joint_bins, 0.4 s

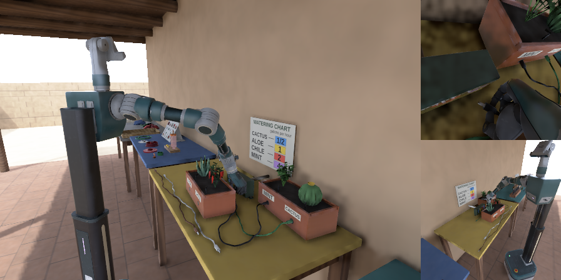R joints 55 75 -101 75 -116 49 -61, 386 -568 33, 8 26 -96, -14 -95 -27, 2, tips 18 34 106, 19 56 107, 7 45 63, -10 43 56, -22 41 51. Torso joints 891. Base. Camera -773 -872 626, 91 36 -23, 37 -93 -1

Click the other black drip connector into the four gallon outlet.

129 120 130 126 124 148 160 0 128 128 128 128 128 128 128 128 128 128 128 128 128 128 128 128 128 128 128
